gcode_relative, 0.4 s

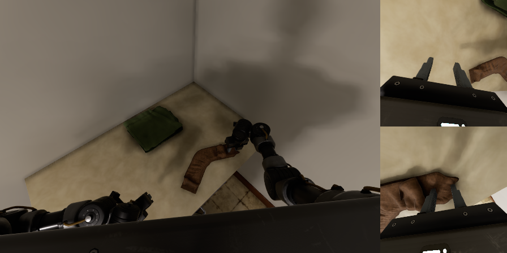R 508 -286 814, 0 0 -100, 14 -99 0, 35. L 254 179 911, 38 0 -93, 53 -82 22, 51. Base. Head -5 55. Camera 121 -6 1629, 57 -5 -82, -9 -100 0

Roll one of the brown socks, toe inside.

T1 G91 G1 X0.0 Y4.6 Z-0.1 A0.2 B-0.1 C0.0 S25.3
